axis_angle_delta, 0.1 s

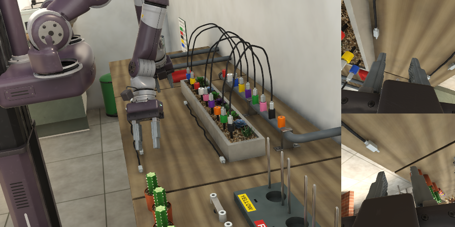R 263 -264 88, -11 -52 -85, 91 -39 11, 42. L 388 174 107, 16 44 -88, -98 2 -18, 42. Base. Camera 202 -1295 589, 12 92 -37, 98 -18 -12

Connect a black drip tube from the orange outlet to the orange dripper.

right position: 0.1 0.0 0.0
left position: 0.1 -0.1 0.0
base: -0.2 0.1 0.6
